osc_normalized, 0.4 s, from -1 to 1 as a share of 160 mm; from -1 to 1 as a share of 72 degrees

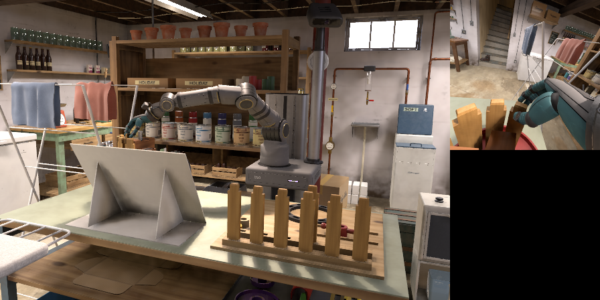R 412 -531 250, 42 -34 -84, -47 -88 12, 18, tips 12 24 104, 20 55 106, 6 54 105. Base. Camera 1741 411 461, -92 -36 -17, -36 93 1

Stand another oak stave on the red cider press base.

[0.102, 0.322, 0.286, 0.005, 0.000, 0.031, 0.48, 0.000, 0.000, 0.000, -0.002, 0.008, 0.000, 0.000, 0.006, 0.003, 0.000, 0.000, 0.000]
